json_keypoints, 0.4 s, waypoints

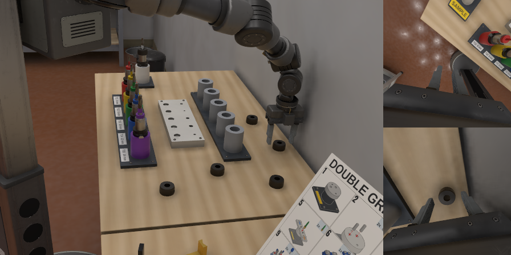R 597 -456 33, 0 0 -100, 79 -61 0, 66. L 380 336 262, 0 0 -100, -20 -98 0, 25. Base. Camera -554 -1063 738, 67 58 -47, 68 -73 6
{"right": {"points": [596.9, -456.2, 153.4, 563.2, -429.7, 33.3, 631.2, -482.4, 33.4]}, "left": {"points": [380.1, 335.5, 381.9, 375.7, 314.0, 261.9, 384.7, 357.9, 262.0]}, "base": [0.0, 0.0, 0.000]}

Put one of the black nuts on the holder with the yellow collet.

{"right": {"points": [597.0, -456.2, 135.9, 579.0, -442.2, 15.9, 615.4, -470.4, 15.9]}, "left": {"points": [380.2, 335.4, 382.0, 375.6, 314.0, 261.9, 384.7, 357.9, 262.1]}}
